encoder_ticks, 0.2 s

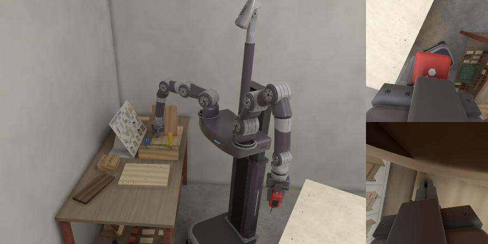R joints 61 81 1 87 59 -17 -23, 248 -637 795, -5 -42 -90, -99 14 0, 6. L joints 86 21 24 123 0 12 -35, 82 475 995, 0 0 -100, 77 -64 0, 46. Torso joints 817. Base. Camera 899 1219 1908, -38 -81 -45, -90 43 0
2737,2967,2055,3039,2717,1851,1785,6,3022,2290,2319,3445,2051,2182,1645,46,817,0,0,2048

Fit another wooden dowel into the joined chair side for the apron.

2740,2967,2059,3035,2700,1855,1802,22,3023,2288,2319,3447,2052,2182,1644,36,817,0,0,2048
